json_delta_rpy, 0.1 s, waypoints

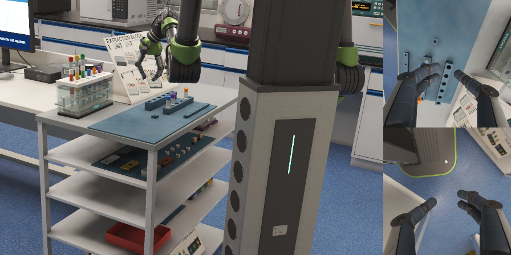R 151 -223 713, 0 0 -100, 100 0 0, 39, tips 0 -29 145, 12 28 147, -12 28 147. L 539 226 1018, 0 1 -100, 58 82 1, 26, tips 0 22 145, 12 -21 147, -12 -21 147. Base. Camera -1176 649 1435, 89 -32 -33, -31 -95 7

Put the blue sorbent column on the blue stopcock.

{"right": {"position": {"x": 0.2, "y": 0.7, "z": 0.1}, "rotation": {"roll": 0.2, "pitch": -0.4, "yaw": 0.0}, "thumb": {"thumb_x": 0.0, "thumb_y": 0.2, "thumb_z": 0.4}}, "left": {"position": {"x": -13.7, "y": -50.2, "z": -31.8}, "rotation": {"roll": -0.5, "pitch": 0.4, "yaw": 1.4}, "grip": 0.21, "thumb": {"thumb_x": 0.0, "thumb_y": 0.3, "thumb_z": 0.8}, "index": {"index_x": 0.0, "index_y": -0.1, "index_z": 0.0}, "middle": {"middle_x": 0.0, "middle_y": -1.0, "middle_z": 0.5}}, "base": {"forward": 0.4, "left": 0.6, "turn_left": 0.0}}
